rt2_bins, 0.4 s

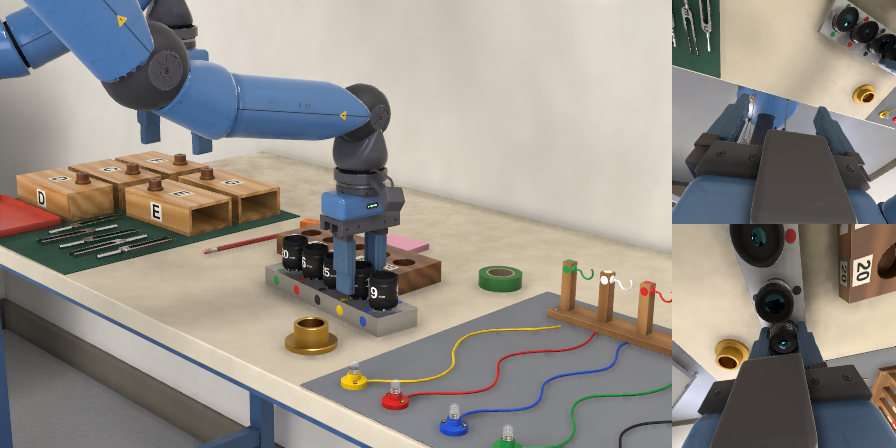R 606 -313 46, -1 0 -100, 97 -23 0, 37. L 511 -68 218, 0 0 -100, 0 -100 0, 94. Camera -476 -1202 533, 73 63 -28, 65 -76 0

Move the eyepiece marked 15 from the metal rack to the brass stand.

0 128 128 154 128 128 128 255 128 128 128 128 128 128 0
